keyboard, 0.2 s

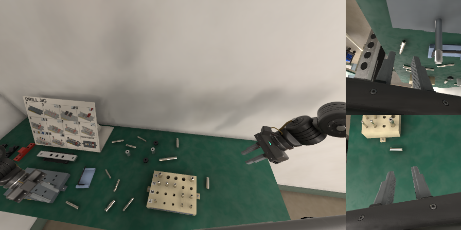R 305 515 245, -57 82 -5, -8 0 100, 30. L -526 656 139, 61 76 -22, 34 0 94, 30. Base. Camera 725, 0 73 68, 100 0 0

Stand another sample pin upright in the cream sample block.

L> d19 f24 s8 x8
